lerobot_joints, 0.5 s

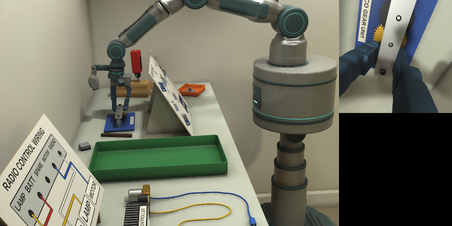R joints -4 66 61 0 47 91, 762 54 52, 8 1 -100, 100 4 9, 27. Torso joints 246. Base. Camera 548 1839 657, 0 -94 -34, -100 2 -5
{"j1.pos": -4.1, "j2.pos": 66.2, "j3.pos": 61.3, "j4.pos": 0.3, "j5.pos": 47.3, "j6.pos": 91.5, "grip.pos": 30, "t1.pos": 246.3, "forward.pos": 0.0, "left.pos": 0.0, "turn_left.pos": 0.0}

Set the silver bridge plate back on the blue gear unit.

{"j1.pos": -4.2, "j2.pos": 66.7, "j3.pos": 60.9, "j4.pos": 0.1, "j5.pos": 47.4, "j6.pos": 91.7, "grip.pos": 41, "t1.pos": 246.3, "forward.pos": 0.0, "left.pos": -0.2, "turn_left.pos": 0.0}
